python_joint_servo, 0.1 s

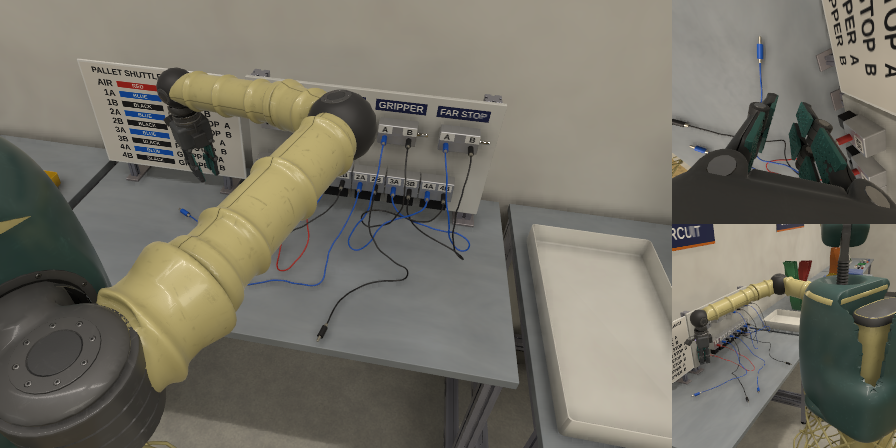R joints 94 -4 79 87 -93 -81 17, 654 312 954, 13 -3 -99, 95 -27 14, 28. Torso joints 690. Base. Camera 3 -553 1665, 63 43 -65, 59 -81 3
arm.servo_j([1.648, -0.062, 1.380, 1.524, -1.619, -1.409, 0.295])
arm.gripper.move(0.028)
torso.move(0.690)
base.move(0.000, 0.000, 0.000)

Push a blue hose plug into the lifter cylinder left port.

arm.servo_j([1.587, -0.120, 1.388, 1.453, -1.584, -1.385, 0.140])
torso.move(0.695)
